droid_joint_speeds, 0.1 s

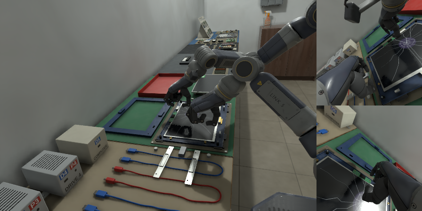R joints 9 50 -58 78 14 -81 49, 583 -16 50, 0 0 -100, 100 0 0, 19, tips 17 23 106, 17 71 108, 6 43 74, -10 40 66, -21 39 60. L joints 49 22 -69 119 4 -88 27, 459 148 70, 7 0 -100, -100 0 -7, 11, tips 17 -28 107, 18 -65 108, 6 -43 74, -10 -41 66, -21 -39 60. Torso joints 550. Base. Camera 362 758 444, 34 -84 -42, -94 -33 -10

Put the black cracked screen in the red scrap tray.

[0.34, -0.01, 0.05, -0.02, 0.14, 0.16, -0.35, 0.81, 0.000, 0.000, 0.000, 0.000, 0.000, 0.000, 0.000, 0.000, 0.000, 0.000, 0.000, 0.000, 0.000, 0.000, 0.000, -0.79, 0.05, -0.22, 0.00, -0.54, -0.27, 0.82, 0.89, 0.000, 0.000, 0.000, 0.000, 0.000, 0.000, 0.000, 0.000, 0.000, 0.000, 0.000, 0.000, 0.000, 0.000, 0.000, 0.002, 0.000, 0.000, 0.00]
